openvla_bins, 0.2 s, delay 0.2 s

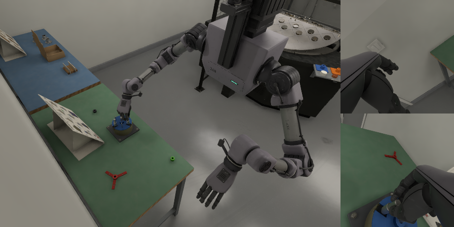R -285 31 1408, -4 70 71, -26 68 -68, 6, tips 14 33 124, 21 55 125, 5 53 125, -12 41 57, -27 39 52. L 157 290 818, -5 69 73, 74 -46 49, 96, tips 15 12 123, 26 -105 124, 5 -106 125, -16 -106 122, -40 -102 103. Base. Camera 1193, 5 -69 -72

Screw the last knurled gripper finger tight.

128 128 127 124 174 176 0 128 128 128 128 128 128 128 128 128 128 128 128 128 128 128 128 128 128 128 128 128 255 128 128 128 128 128 128 128 128 128 128 128 128 128 128 128 128 128 128
